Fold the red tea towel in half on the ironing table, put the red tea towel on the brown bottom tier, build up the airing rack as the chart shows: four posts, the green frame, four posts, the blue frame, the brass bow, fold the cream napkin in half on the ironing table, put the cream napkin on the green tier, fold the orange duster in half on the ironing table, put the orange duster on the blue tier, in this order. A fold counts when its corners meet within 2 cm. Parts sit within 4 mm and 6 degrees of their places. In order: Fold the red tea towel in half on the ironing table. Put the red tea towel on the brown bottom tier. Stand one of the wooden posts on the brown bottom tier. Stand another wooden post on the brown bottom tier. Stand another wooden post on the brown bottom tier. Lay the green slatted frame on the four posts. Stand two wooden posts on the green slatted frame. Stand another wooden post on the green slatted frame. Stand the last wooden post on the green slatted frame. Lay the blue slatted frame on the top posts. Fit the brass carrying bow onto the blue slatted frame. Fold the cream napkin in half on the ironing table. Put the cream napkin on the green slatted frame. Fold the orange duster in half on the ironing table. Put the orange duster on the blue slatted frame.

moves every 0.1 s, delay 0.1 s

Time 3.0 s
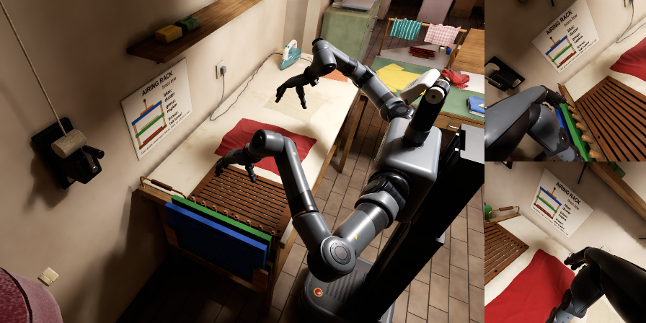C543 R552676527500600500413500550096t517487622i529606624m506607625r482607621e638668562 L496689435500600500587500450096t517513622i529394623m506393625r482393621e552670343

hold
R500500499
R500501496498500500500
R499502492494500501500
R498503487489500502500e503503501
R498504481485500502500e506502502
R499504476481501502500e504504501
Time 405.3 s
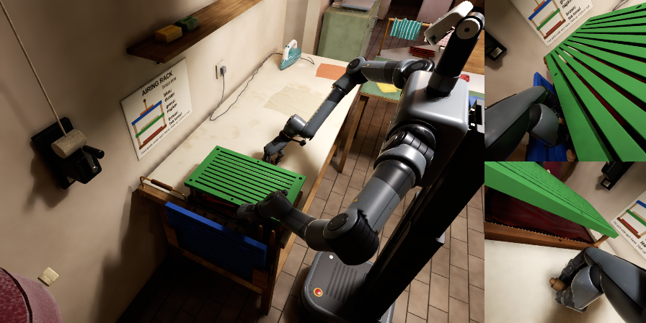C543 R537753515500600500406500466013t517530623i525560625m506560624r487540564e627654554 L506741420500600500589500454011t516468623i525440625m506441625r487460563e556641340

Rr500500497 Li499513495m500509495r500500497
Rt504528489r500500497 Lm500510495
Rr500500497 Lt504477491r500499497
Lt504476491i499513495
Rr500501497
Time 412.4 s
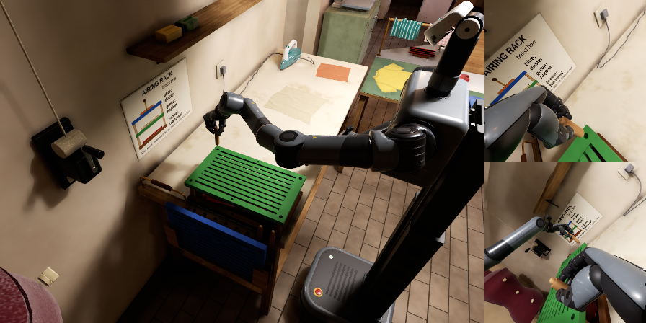C543 R568708481444501417417500556013t517531623i525560625m506560624r486543557e698684524 L474703512500600499572500431010t517467623i525440625m506441624r486457556e534645416

R500501499
hold
hold
L500501499
L500503499
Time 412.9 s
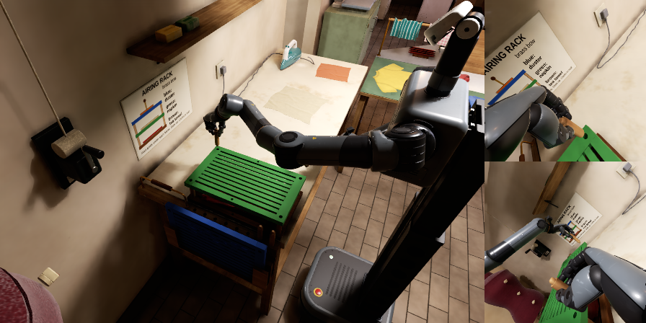C543 R568708480444500417417500556013t517531623i525560625m506560624r486543557e698685523 L474704513500600500572500431010t517467623i525440625m506441624r486457556e534646416

L500505499501500499500
L500507500
L500507500501501500500
L500505500501501500500
L499503499
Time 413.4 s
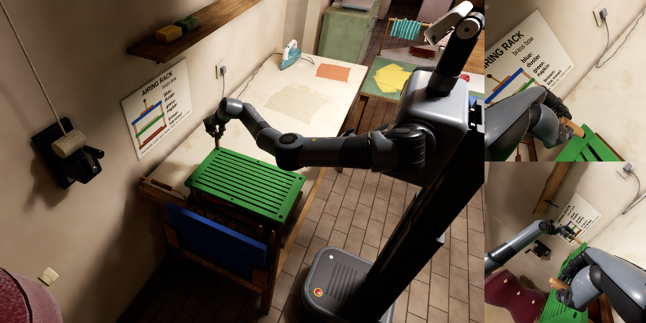C543 R568708480444500417417500556013t517531623i525560625m506560624r486543557e698685523 L473707512500600501571501430010t517467623i525440625m506441624r486457556e534647416

L500502499
hold
L500500500
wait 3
L500500500
hold
L500501500
L500502500
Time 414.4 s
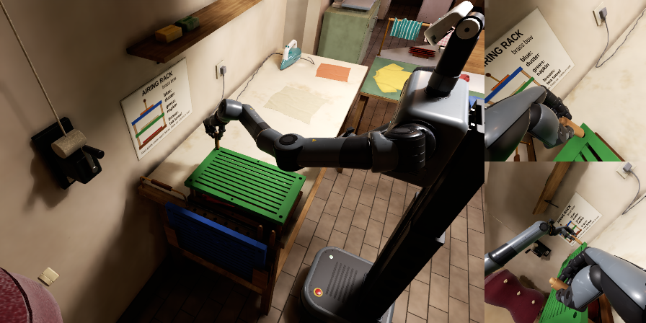C543 R568708480444500417417500556013t517531623i525560625m506560624r486543557e698685523 L473708512501600502571501430010t517467623i525440625m506441624r486457556e534648416

L500502500
L500502500
L500502500
L500502500
L500502500
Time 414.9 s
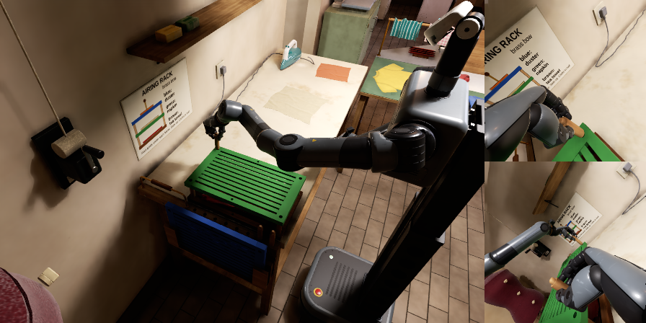C543 R568708480444500417417500556013t517531623i525560625m506560624r486543557e698685523 L473709512501600502571501430010t517467623i525440625m506441624r486457556e535649416

L500503500
L500502500e499497500
L500502500
L500502500
hold
